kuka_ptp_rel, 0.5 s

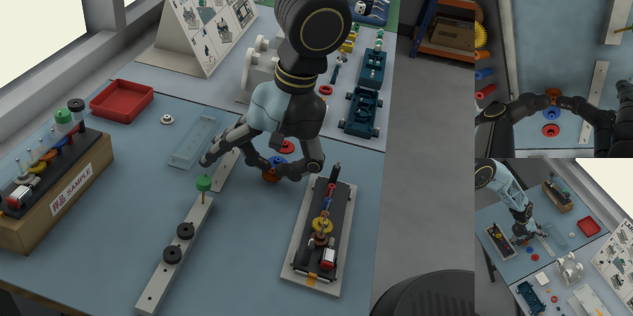R joints 2 40 11 118 -21 21 30, 635 69 25, 5 0 -100, 100 -6 5, 6, tips 0 -17 158, 30 111 167, 0 13 160, -30 111 168. Torso joints 495. Camera 595 589 502, 15 -74 -66, -96 -26 8

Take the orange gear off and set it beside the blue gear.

PTP_REL {A1 -0.58, A2 1.24, A3 -0.74, A4 -0.17, A5 -0.29, A6 -1.16, A7 0.29}
GRIP(6.6)
SET_thumb({thumb_x 0.0, thumb_y -3.0, thumb_z 0.9})
SET_middle({middle_x 0.0, middle_y 4.9, middle_z 1.7})
SET_ring({ring_x 0.0, ring_y -5.9, ring_z 4.4})
